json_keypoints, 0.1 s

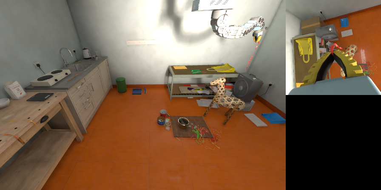R 842 358 1310, 44 17 -88, 12 -98 -13, 0. Base. Camera -564 -1359 1588, -7 84 -54, 100 5 -4
{"arm": {"points": [789.4, 337.4, 1415.9, 841.1, 368.1, 1311.6, 843.6, 348.4, 1308.9]}, "base": [0.0, 0.0, 0.000]}

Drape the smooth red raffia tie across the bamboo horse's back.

{"arm": {"points": [789.4, 337.4, 1416.0, 841.1, 368.2, 1311.7, 843.6, 348.3, 1309.0]}, "base": [0.3, -0.1, 0.000]}
